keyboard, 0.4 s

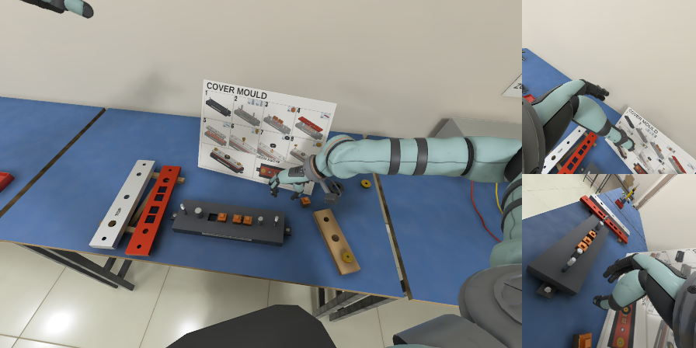R 80 497 334, -4 100 1, -95 -4 30, 36, tips 12 15 104, 20 64 105, 5 64 106. L -207 70 289, 61 52 60, 73 -7 -68, 81, tips 13 10 103, 18 -89 104, 3 -89 105. Base. Head -16 45. Camera 581, 2 77 63, 100 -3 0

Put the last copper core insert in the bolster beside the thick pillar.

R> d33 f1 w10 q15
